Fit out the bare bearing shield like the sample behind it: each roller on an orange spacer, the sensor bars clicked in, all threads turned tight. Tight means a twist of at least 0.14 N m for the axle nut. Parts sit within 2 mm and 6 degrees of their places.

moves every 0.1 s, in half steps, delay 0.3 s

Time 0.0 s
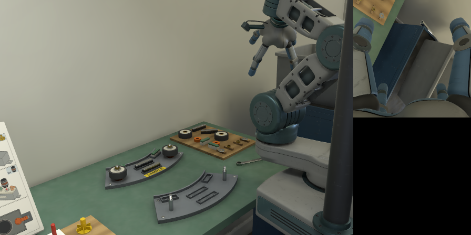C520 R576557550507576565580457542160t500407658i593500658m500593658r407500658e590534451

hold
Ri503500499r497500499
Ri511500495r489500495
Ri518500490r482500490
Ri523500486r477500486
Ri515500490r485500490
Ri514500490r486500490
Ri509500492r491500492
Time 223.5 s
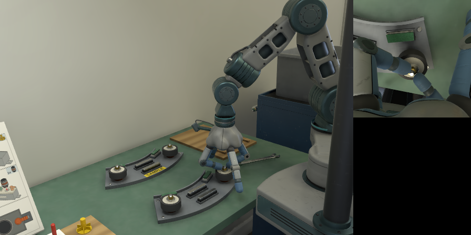C520 R531636502500600500595500532013t500484628i617500645m500516628r384500645e583521503

R500500500501378498500i502500498
R500500500500380500500
R500500500500380500500
R500500500500386500500
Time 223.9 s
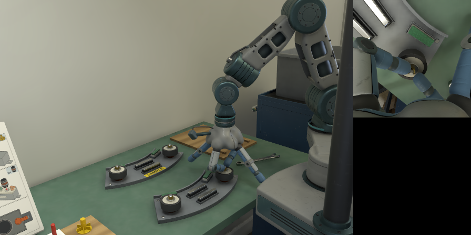C520 R531636502500600500539500592013t500484628i623500639m500516628r377500639e582520503

R500500500500428500500
R500500500500474500500
hold
hold
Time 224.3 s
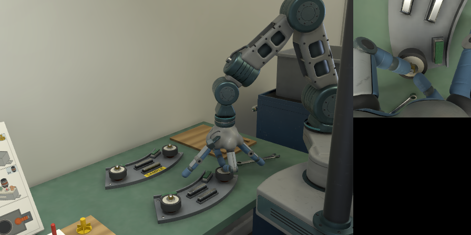C520 R531636502500600500459500591013t500484628i624500639m500516628r376500639e582519503

Rt500505500m500495500
hold
Rt500503500m500495500
Rt500499500m500495500
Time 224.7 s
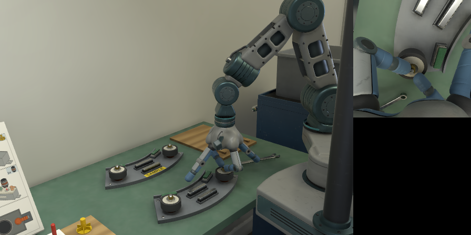C520 R531636502500600500455500589012t500485628i624500639m500516628r376500639e581519503

Rt500503497m500497497
Ri499500501r502500501
Ri498500502r502500502
Ri497500503r503500503
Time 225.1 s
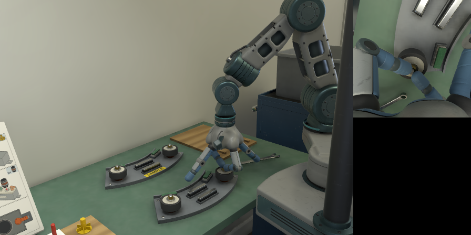C520 R531636502500600500455500589006t500486628i624500639m500511628r376500639e582519503

R499500502500502500500m500496497r505500505
R499500502500514500500t500504497i497500502m500496496r504500503
R499500502500528500500
R499500502500536500500i497500502m500495496
R499500502500538500500t500505496i494500505m500494495e504506497
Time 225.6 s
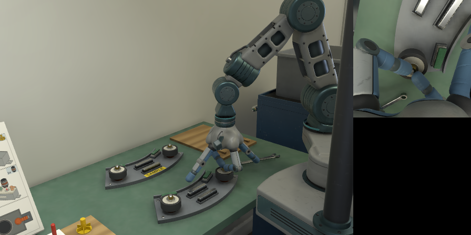C520 R531636502500600500457500590006t500487628i621500641m500512627r381500642e582519503

R499500502500538500500i495500504
R499500502500538500500i495500504r501500501
R499500502500538500500t500505496m500493494
R499500502500538500500i497500502r502500501
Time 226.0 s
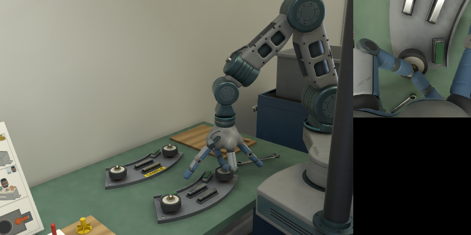C520 R531636502500600500481500598005t500487627i616500645m500511627r382500643e582520503

R499500502500538500500
R499500502500538500500t500506495i497500502m500492493r502500501
R499500502499538502500i497500502r506500504
R499500502499538502500t500507494i497500502m500491492r507500505
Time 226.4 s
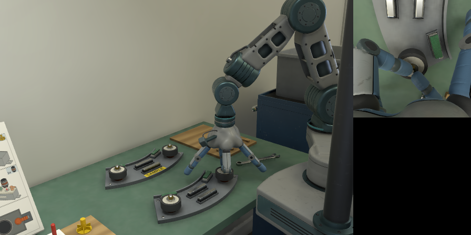C520 R531636502500600500508500600005t500488627i612500648m500511627r383500645e582520503

R499500502500538500500
R499502502500538500500i497500502m500490491r505500504
R499502502500538500500
R499502502500538500500t500508493i497500501m500489490r503500502
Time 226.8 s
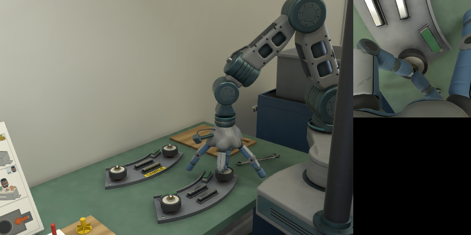C520 R531636502500600500534500594005t500488627i609500650m500511627r389500648e582520503

R499502502500530500500i498500501m500489489r499500499
R500502500500520500500t500509492i497500501m500488488
R500502500500514500500i498500501m500487488r501500500
R500502500500512500500t500509491i497500501m500487487r503500502
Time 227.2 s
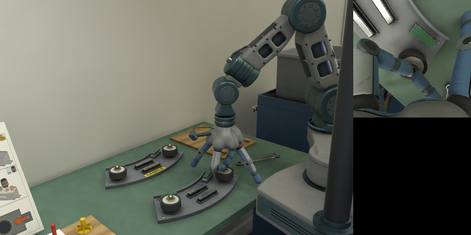C520 R531636502500600500558500582006t500487628i606500651m500512628r393500651e582520503

R500502500500512500500t500510491i498500501m500486486r505500503
R500502500500514500500
R500502500500514500500t500510490i498500501m500485485
R500502500500514500500i498500502r503500501
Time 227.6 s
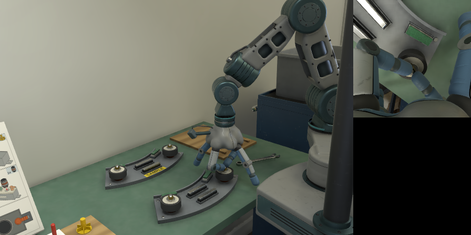C520 R531636502500600501566500576006t500487628i603500653m500512628r394500651e582520503

R500502500500514500500
R500502500500512500500t500511489i497500502m500484483r503500502
R501502498500512500500r504500502
R501502498500514500500
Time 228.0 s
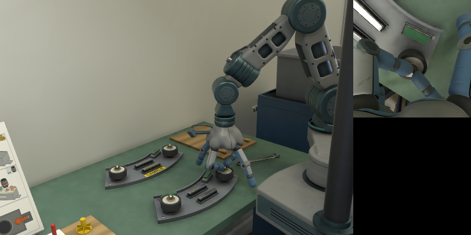C520 R531636502500600501573500569006t500487628i601500654m500512628r398500654e582520503

R500502500500524500500
R500502500499534502500
R501502498499538502500
R501502498498538499500
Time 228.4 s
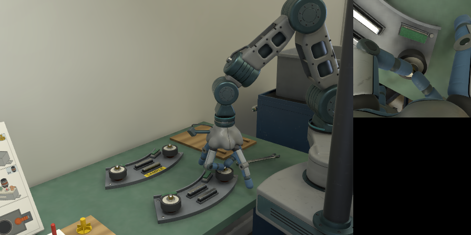C520 R531636502500600501579499561006t500487628i599500655m500512628r402500656e582520503

R499502497498538499500
R498502499500536500500
R499500497500522500500
hold
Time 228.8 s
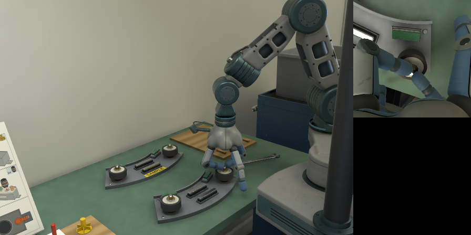C520 R531636502500600500592500538006t500488628i599500656m500512628r402500656e583520503

hold
Rt500508493i499500500m500488488
Rt500503497m500495496
Rt500499500i501500500m500501500
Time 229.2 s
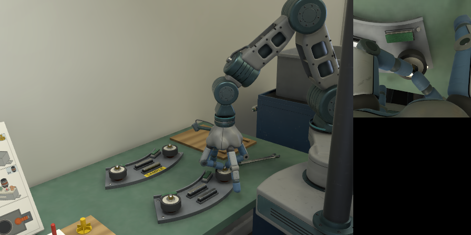C520 R531636502500600500597500525005t500488627i598500656m500512628r402500656e583520503

Rt500496500i501500500m500504500
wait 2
R499502502500492500500i511500493r488500493
R500500500500450500500i515500491r485500491
R500500500500406500500i515500491r485500491e505502498
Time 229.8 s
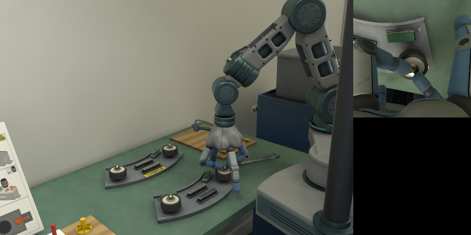C520 R531636502500600500597500526012t500484627i599500656m500516628r402500656e582520503

R500500500500384500500i514500490r487500491
R502500501500380500500i511500491r490500493
R500500500500378500500r491500493
R500500500500378500500i505500495r493500494
